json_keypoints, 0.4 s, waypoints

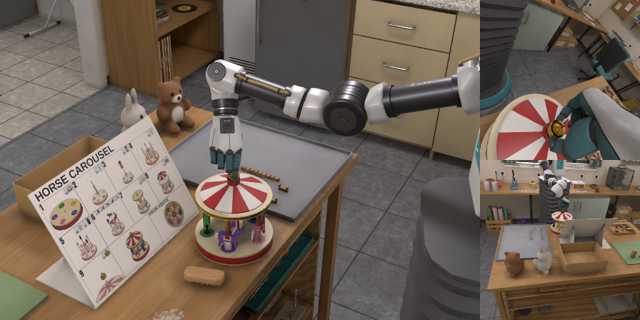R 567 -252 1013, -1 1 -100, -24 97 1, 14, tips 15 27 125, 15 68 126, 6 43 74, -10 40 66, -21 39 59. Base. Camera 305 999 1860, 16 -83 -54, -98 -19 0
{"arm": {"points": [567.7, -253.0, 1132.7, 571.2, -268.9, 1012.6, 562.9, -236.0, 1012.9], "thumb": [14.7, 26.7, 125.0], "index": [14.7, 67.8, 126.1], "middle": [5.9, 43.5, 73.7], "ring": [-10.0, 40.1, 65.7], "little": [-21.2, 39.5, 59.4]}, "base": [0.0, 0.0, 0.000]}

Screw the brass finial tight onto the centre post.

{"arm": {"points": [566.9, -252.4, 1132.5, 566.0, -262.4, 1012.5, 568.3, -242.6, 1012.5], "thumb": [16.4, 42.9, 119.7], "index": [17.0, 53.2, 121.4], "middle": [6.0, 43.5, 70.7], "ring": [-10.0, 40.1, 62.7], "little": [-21.2, 39.5, 56.4]}}
